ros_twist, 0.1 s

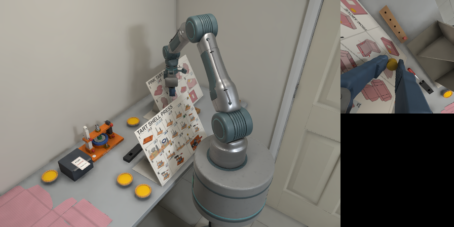R 404 -418 191, -5 8 -100, -27 96 9, 24. Base. Camera -8 939 1119, 24 -76 -60, -96 -30 0

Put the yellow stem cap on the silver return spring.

twist: {linear: {x: 0.116, y: 0.223, z: 0.086}, angular: {x: 0.01, y: 0.03, z: 0.47}}
gripper: {position: 0.000}
cmd_vel: {linear: {x: 0.000, y: 0.000}, angular: {z: 0.00}}
